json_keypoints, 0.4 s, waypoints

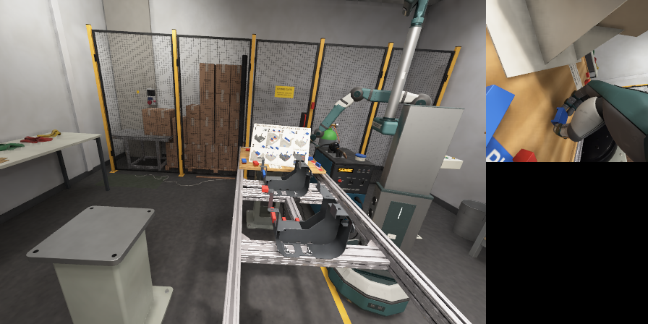R 221 662 45, 45 16 -88, -33 94 1, 27, tips 15 25 124, 21 66 125, 4 68 125. Base. Camera -1478 649 517, 91 26 -34, 29 -95 5
{"arm": {"points": [167.1, 642.8, 150.6, 228.4, 640.1, 44.9, 212.8, 684.5, 45.2], "thumb": [15.2, 24.7, 124.0], "index": [21.5, 65.8, 125.3], "middle": [4.1, 67.7, 125.3]}, "base": [0.0, 0.0, 0.000]}

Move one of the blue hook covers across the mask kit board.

{"arm": {"points": [166.9, 642.9, 144.6, 225.9, 647.0, 38.9, 215.3, 677.6, 39.1], "thumb": [15.3, 42.8, 119.0], "index": [20.8, 53.3, 121.4], "middle": [4.7, 59.9, 121.7]}}
